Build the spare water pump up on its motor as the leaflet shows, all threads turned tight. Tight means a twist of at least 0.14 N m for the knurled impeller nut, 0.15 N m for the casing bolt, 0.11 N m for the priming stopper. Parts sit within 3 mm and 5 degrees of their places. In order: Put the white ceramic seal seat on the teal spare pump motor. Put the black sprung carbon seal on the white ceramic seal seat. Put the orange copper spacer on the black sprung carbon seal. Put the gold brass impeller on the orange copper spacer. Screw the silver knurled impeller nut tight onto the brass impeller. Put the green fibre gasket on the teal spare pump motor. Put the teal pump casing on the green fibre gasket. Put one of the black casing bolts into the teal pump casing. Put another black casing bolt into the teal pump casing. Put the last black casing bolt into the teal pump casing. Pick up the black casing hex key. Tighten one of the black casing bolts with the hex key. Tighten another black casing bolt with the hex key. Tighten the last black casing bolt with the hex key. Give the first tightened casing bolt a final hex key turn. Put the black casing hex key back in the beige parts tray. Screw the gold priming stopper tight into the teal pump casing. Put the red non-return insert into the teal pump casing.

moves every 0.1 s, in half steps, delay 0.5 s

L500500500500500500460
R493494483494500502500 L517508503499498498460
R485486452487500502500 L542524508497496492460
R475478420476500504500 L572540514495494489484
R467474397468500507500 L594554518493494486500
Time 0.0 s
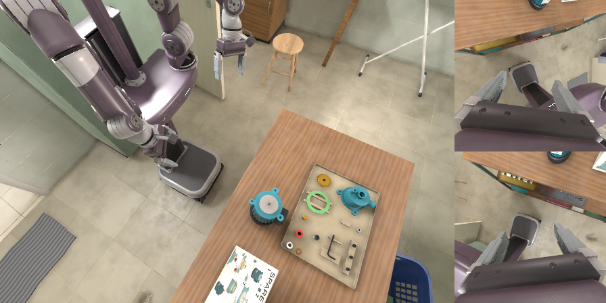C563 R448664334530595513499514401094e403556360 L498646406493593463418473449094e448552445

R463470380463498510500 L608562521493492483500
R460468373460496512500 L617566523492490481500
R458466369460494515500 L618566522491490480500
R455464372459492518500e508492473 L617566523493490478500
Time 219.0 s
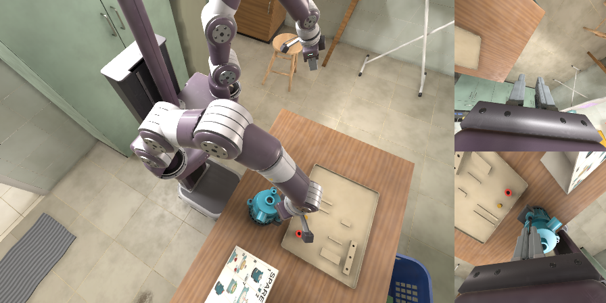C563 R544683282499600500407499463005e496578302 L582649422542590509513484598024e504553405

R496506501499548498500
R496502501500594500500
R496502498501616502500
R494502499503622501500
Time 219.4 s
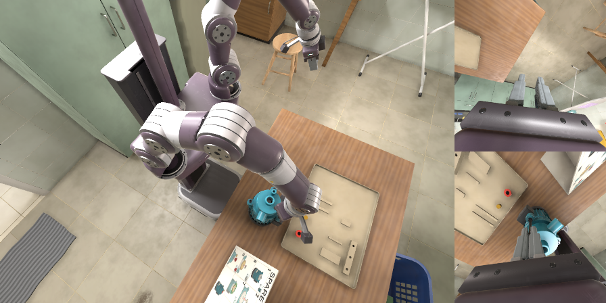C563 R544685282500600500407500463005e497580301 L582649422542590509513484598024e504553405

R496502501500622500500
R494502502500624500500
R496502501501622502500
R496502501503622501500
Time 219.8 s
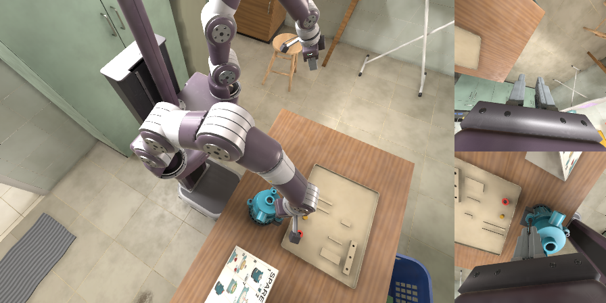C563 R544686282500600500401500517005e497580301 L582649422542590509513484598024e504553405

R497502502501622502500
R495502503500624500500
R497502502500624500500
R497502502502622499500
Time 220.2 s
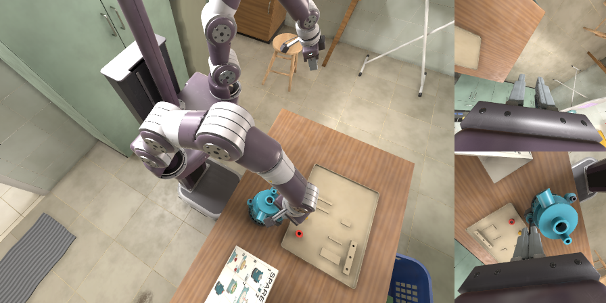C563 R543686282500600500460500592005e497580301 L582649422542590509513484598024e504553405

R497502502503622501500
R497502502503622501500
R499502503502622499500
R499502503502622499500
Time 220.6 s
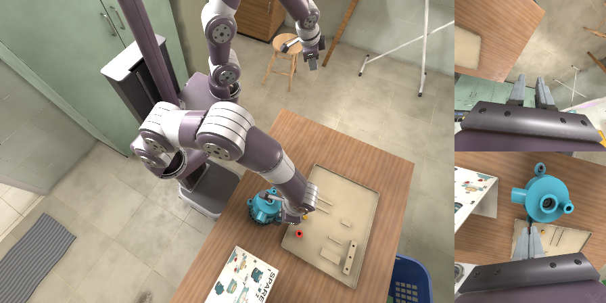C563 R543686283500600499536501593005e497579302 L582649422542590509513484598024e504553405

R498502501502622499500
R498502501502624499500
R498502501502624499500
R500502500502624499500
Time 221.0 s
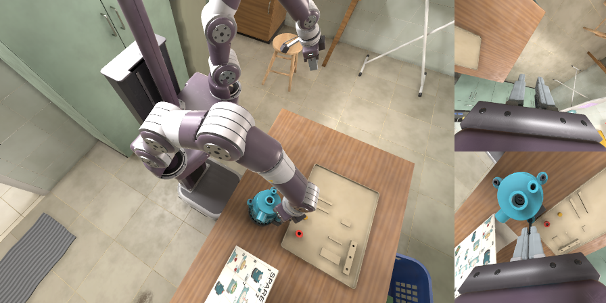C563 R544686283500600499595500532005e497580302 L582649422542590509513484598024e504553405

R500502500502624499500
R500502500502624499500
R499502498502624499500
R499502498502616499500
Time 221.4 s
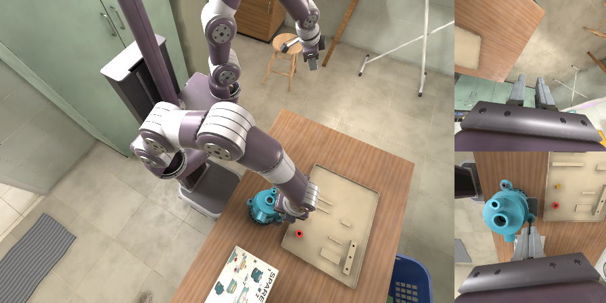C563 R544686283500600499585500447005e497580302 L582649422542590509513484598024e504553405

R497502499502574499500
R498502501500530500500
hold
hold
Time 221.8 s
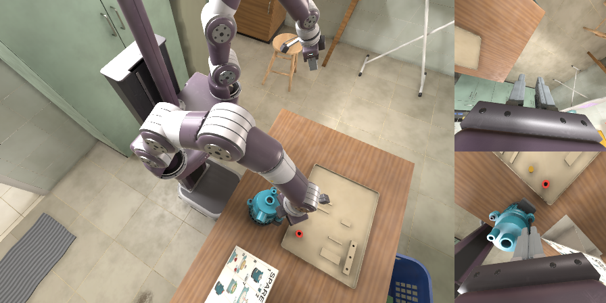C563 R544686282500600500503500400005e497580302 L582648422542590509513484598024e504553405

R498494501502494499500
R498486501502480499500
R498480501500442500500
R497482502500402500500
